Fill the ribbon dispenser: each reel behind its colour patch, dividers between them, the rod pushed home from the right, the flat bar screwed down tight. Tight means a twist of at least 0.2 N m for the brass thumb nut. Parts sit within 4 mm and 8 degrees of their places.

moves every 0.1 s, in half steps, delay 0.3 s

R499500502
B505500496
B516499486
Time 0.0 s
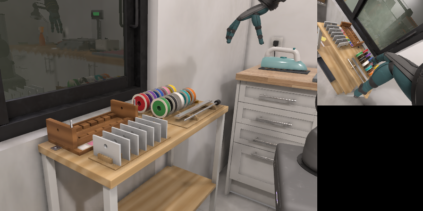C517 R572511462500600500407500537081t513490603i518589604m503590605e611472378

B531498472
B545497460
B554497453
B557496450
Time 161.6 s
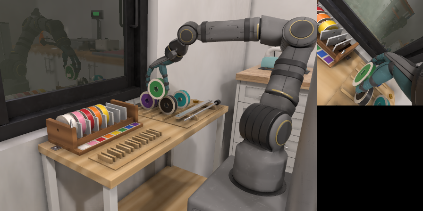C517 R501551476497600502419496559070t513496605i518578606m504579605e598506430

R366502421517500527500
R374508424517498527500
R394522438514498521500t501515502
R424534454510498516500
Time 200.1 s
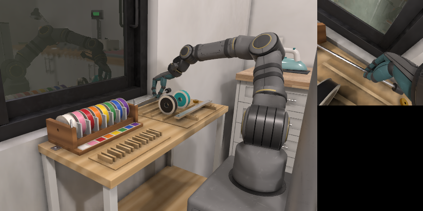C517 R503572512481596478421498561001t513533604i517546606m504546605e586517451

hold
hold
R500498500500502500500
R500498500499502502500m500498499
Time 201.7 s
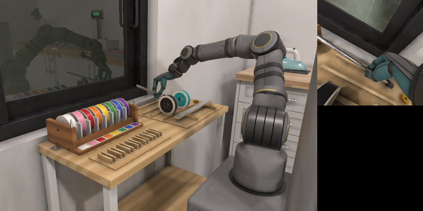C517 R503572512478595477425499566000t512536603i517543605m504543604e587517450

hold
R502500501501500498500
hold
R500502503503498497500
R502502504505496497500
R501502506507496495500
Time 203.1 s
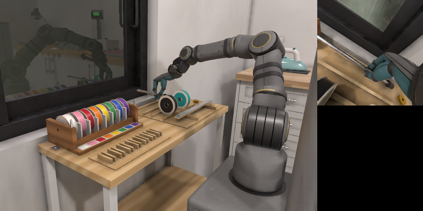C517 R504573514482597482423498564000t512536603i517543605m504543604e586516450

R500500503501498498500
hold
hold
hold
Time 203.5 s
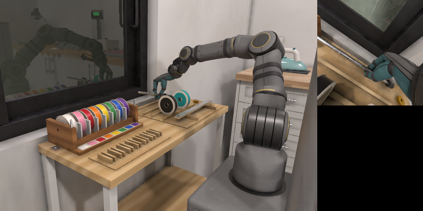C517 R504574514484597483422498563000t512536603i517543605m504543604e586517451

R501496496
R501492493
R500492490
R499494492
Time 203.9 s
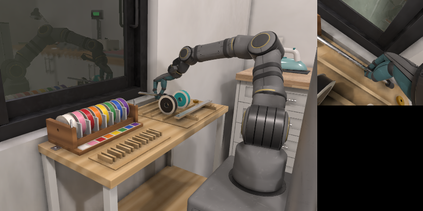C517 R504574515484597483422498562000t512536603i517543605m504543604e585517451

R495498491
R493498492
hold
R495498496
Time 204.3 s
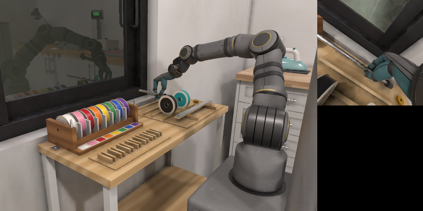C517 R504573513484597483422498562000t512536603i517543605m504543604e586516450

hold
hold
hold
hold
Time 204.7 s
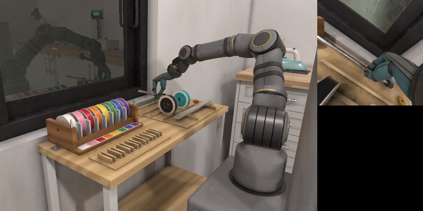C517 R504573512484597483422498562000t512536603i517543605m504543604e586515449

R502500501
hold
R503498503
hold
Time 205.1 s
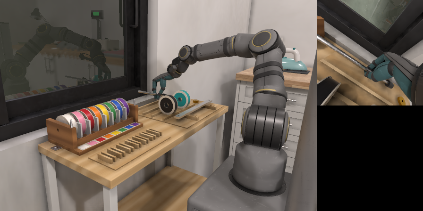C517 R503573512484597483422498562000t512536603i517543605m504543604e585515449

hold
R500500503
R502500504
hold
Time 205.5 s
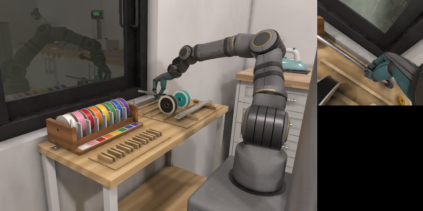C517 R504573513484597483422498562000t512536603i517543605m504543604e586515449

R502498504
R502498504
R503498505
hold
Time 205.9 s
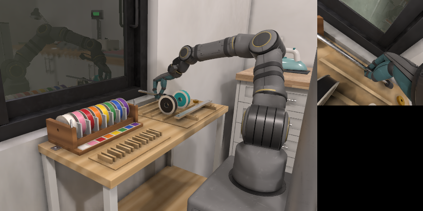C517 R504573513484597483422498562000t512536603i517543605m504543604e586516450

hold
hold
hold
R498500499501502498500
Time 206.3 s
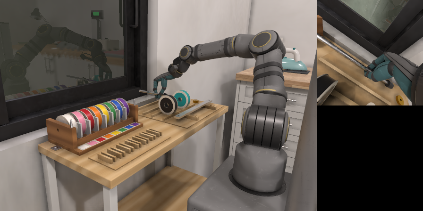C517 R505573514484597483422498562000t512536603i517543605m504543604e586516450

R498500499504504498500
R498500499508506496500
R498500499512510494500
R497502497515514491500
R495504496518516491500
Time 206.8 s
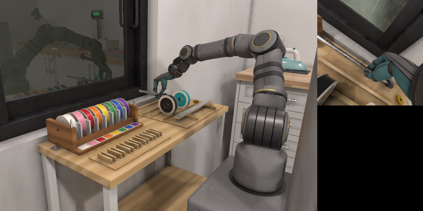C517 R505573514485597484422498563000t512536603i517543605m504543604e586516450

R494504495520518488500
R495504496523520488500
R495504496523520488500
R494504498522520489500
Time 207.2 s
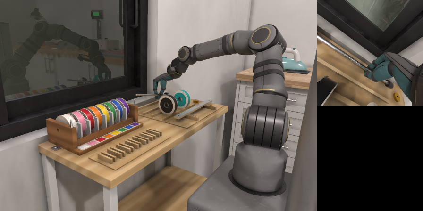C517 R504574514488599493427496568000t512536603i517543605m504543604e582510444

R496502499519518489500
R496500499518514491500
R497500497513510493500
R498498499509508495500
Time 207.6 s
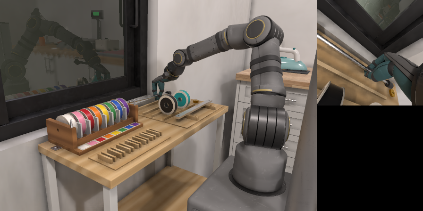C517 R504575514494600505433492574000t512536603i517543605m504543604e576505439

R498498499
hold
hold
hold
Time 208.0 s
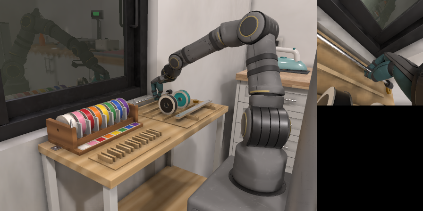C517 R503575513499599513439489578000t512536603i517543605m504543604e570503433

hold
R500498497e506498502
R501498493e508498499
R499498492e508498499
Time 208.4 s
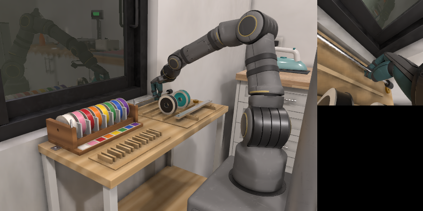C517 R503575513499599514439489578000t512536603i517543605m504543604e570502433

R498498493e506500499
R495498493e506500499
R493498492e503500500
R495498493e503500500
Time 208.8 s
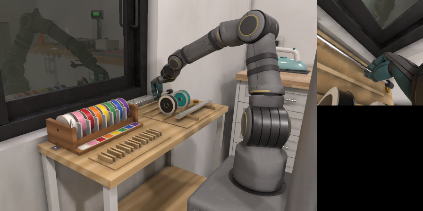C517 R503575513499599514439489578000t512536603i517543605m504543604e571502433

hold
hold
hold
R500500500
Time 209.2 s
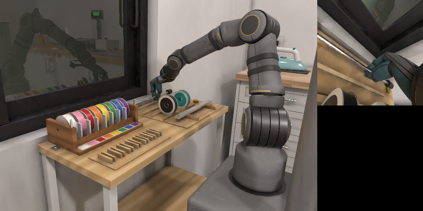C517 R502574512499599514439489578000t512536603i517543605m504543604e571502433

hold
hold
R498500499
hold
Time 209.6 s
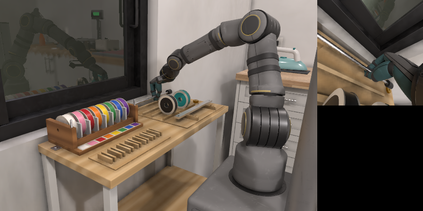C517 R502574511499599514439489578000t512536603i517543605m504543604e571502433

R495498496e503500503
R495498496e506502502
R495498493e504500501
R493500492e501500498
R493500492
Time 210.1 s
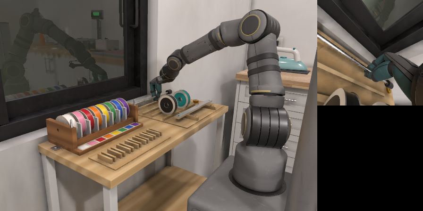C517 R502575511499599514439489578000t512536603i517543605m504543604e571502433

R492500491t502509497
R492498491
R493498492
R495498493
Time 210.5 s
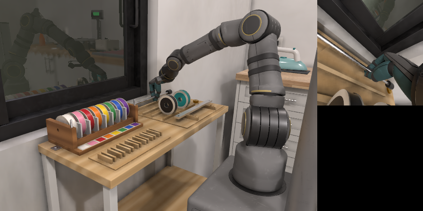C517 R501575510499599514439489579000t512536603i517543605m504543604e572502433

hold
hold
hold
hold
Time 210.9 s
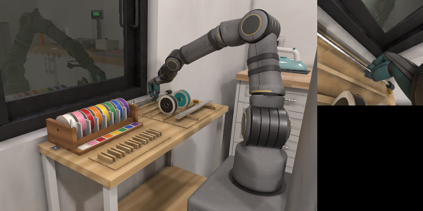C517 R500575509499599514439489579000t512537603i517543605m504543604e571502433

R499502502
R499506502
R499510502
R499512502
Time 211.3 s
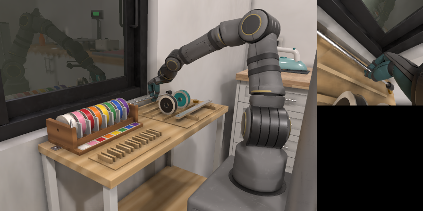C517 R500575508499599514439489578000t512537603i517543605m504543604e571502432

R500514503e504504511
R502514507e506506515
R505514509
R506514512
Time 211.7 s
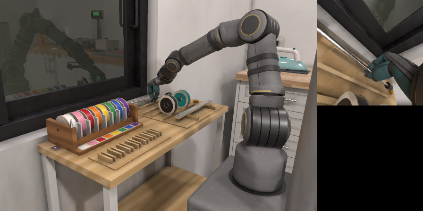C517 R500576509499599514439489578000t512537603i517543605m504543604e571502433

R507512513
R507510513
R506510512
R504508508
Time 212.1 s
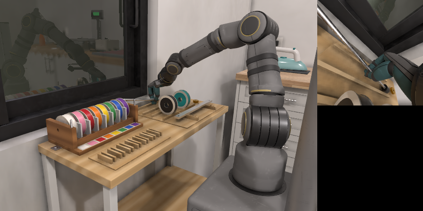C517 R501578510499599514439489579000t512537603i517543605m504543604e572503435

hold
hold
hold
Rt502507498i500494498
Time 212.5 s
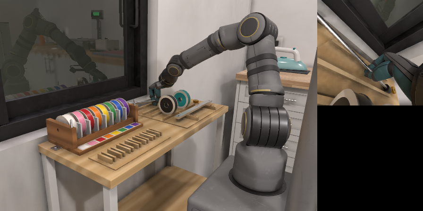C517 R502580511499599514439489578000t512537603i517543605m504543604e572504437

Rt501502499i500498499m500499500
Rt500499500i500501500m500501500
Rt500499500m500502500
Rt500498500i500502500m500502500
Rt500498500i500502500m500503500
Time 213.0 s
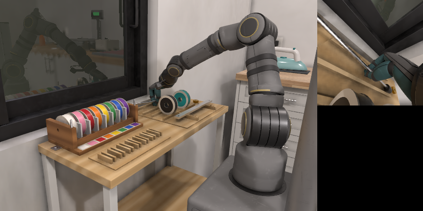C517 R502580512499599514439489578000t512536604i518543605m504543604e572504437

Rt500494500i500507500m500506500
Rt501492500i500507500m500508500
Rm500507500
R500500500t501495500i500503500
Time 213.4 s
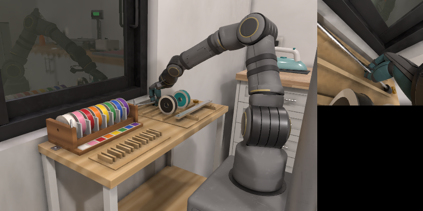C517 R502580512499599514439489578001t512533604i518546605m504547605e572504437

Rt500499500m499500500
Rt500500501
Rm500498501
hold
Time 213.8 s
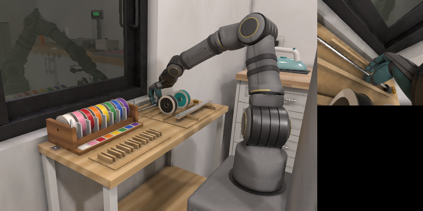C517 R502580512499599514439489578015t513526604i518552605m504555605e572504437

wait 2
R500498500
R500486500500498500500
R502474501499496502500
R502472504496490505500
R503478505492484509500
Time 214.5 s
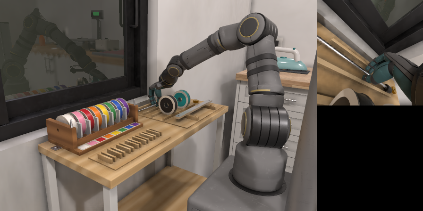C517 R502580512499599514439489578014t512526605i518553605m504553606e572504437

R505486507490478512500
R505488507489474514500
R507488508489474514500
R507488508487474516500
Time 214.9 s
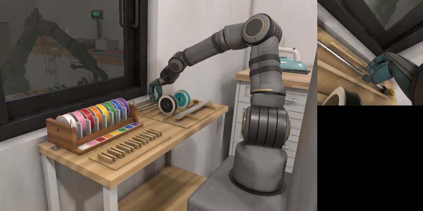C517 R502577512496599511435489575014t512526605i518553605m504553606e575505438

R507488508487474516500
R507490508489474514500
R507492508489474514500
R505492507490478512500
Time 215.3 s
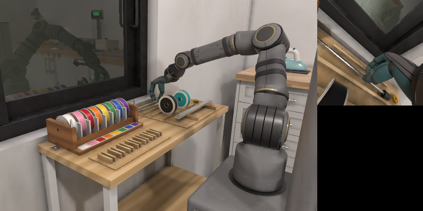C517 R502575513488599504426488566014t512526605i518553605m504553606e586511445

hold
R502496501496492505500
hold
R500500500
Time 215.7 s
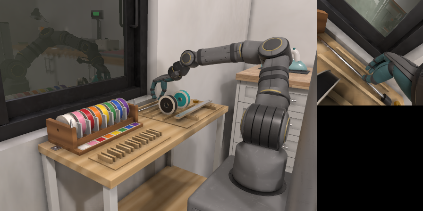C517 R503574513481598496419486557014t512526605i518553605m504553606e593521452

hold
hold
hold
R500516503500502500500
R499530504500504500500
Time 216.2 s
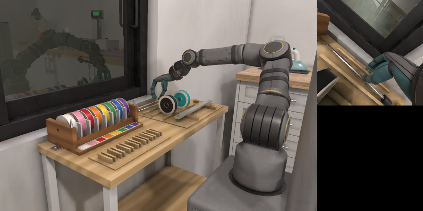C517 R503573513479598494418486555014t512526605i518553605m504553606e595523453

R499542504
R499542504500504500500
R500532503
hold
hold
